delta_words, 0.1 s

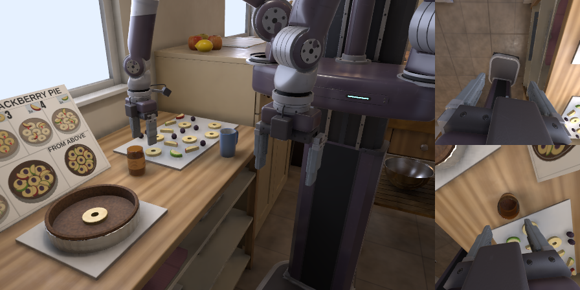R -228 383 891, 0 100 0, -74 0 67, 72. L 130 290 521, 0 100 0, -81 0 59, 94. Base. Camera 502, 0 42 91, 100 0 0

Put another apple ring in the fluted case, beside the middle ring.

R right 13 away 57 tipaway 0 L right 0 tipaway 0 B500500500
